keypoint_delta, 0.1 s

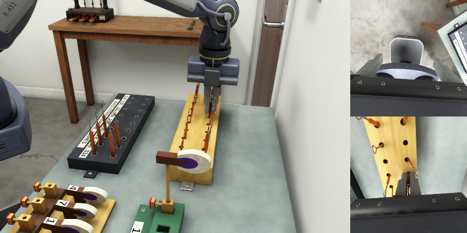R 85 347 646, -1 100 0, 98 1 -18, 5. L -317 132 962, 0 100 0, 63 0 -78, 110. Camera 417, 0 50 87, 100 0 0

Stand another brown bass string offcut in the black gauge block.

R500475500506501499496501501 L500500500500500500500500500
